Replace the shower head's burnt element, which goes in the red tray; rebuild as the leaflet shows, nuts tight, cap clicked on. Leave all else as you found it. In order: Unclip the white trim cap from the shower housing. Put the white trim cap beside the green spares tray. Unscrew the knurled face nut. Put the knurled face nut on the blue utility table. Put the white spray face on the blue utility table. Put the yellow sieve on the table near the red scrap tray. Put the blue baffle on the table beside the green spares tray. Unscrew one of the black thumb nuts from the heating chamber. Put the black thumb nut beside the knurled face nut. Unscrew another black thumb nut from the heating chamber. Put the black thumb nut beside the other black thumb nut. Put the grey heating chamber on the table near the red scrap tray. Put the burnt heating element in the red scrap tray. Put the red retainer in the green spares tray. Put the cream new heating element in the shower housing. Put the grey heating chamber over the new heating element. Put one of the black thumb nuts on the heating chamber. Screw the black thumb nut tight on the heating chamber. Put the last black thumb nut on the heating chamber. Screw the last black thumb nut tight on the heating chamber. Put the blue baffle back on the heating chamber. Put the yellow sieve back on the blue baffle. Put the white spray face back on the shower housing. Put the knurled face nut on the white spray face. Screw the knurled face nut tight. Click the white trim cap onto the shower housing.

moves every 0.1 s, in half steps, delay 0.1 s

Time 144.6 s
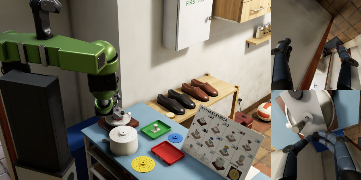C530 R460785699499600498414498448014t500483645i512515646m488514646e458731605 L289758729479588543463533413126t500575645i512426647m488426647e338727643

R501496497504356500500t500510496i500492497m500493497
R501496497506394501500t500503499i500497499m500498499
R501496497504446500500t500499500i500501500m500501500
R503496498503508501500t500498500i500503500m500502500
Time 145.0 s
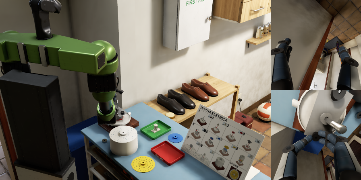C530 R460785699500600498474498404015t500483645i512515646m488514646e462737597 L289758729479588543463533413126t500575645i512426647m488426647e338727643

R502498496501558502500t500497500i500504500m500503500
R503500498501588502500t500496500i500504500m500504500
R503498498500596500500t500498501i500501500m500501501
R502496499502576499500t500505499i500494499m500496499
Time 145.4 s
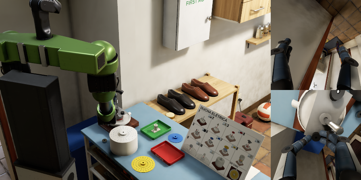C530 R460785699499600499459499409021t500480645i512518646m488517646e461737597 L289758729479588543463533413126t500575645i512426647m488426647e338727643

Rt500512496i500489497m500490497
R502498499502518499500t500504500i500497500m500498500
R502498499500496500500t500501500i500499500m500499500
R501498497500464500500t500506498i500495498m500494498
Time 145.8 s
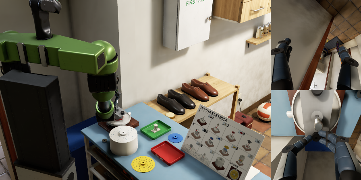C530 R460785699500600500432500426016t500482644i512515646m488515646e459735600 L289758729479588543463533413126t500575645i512426647m488426647e338727643

R501498497500432500500t500513495i500489496m500489496
R501498497500408500500m500489496
R502498499502402499500t500513495i500489496m500489496
R502498499503426501500m500488496
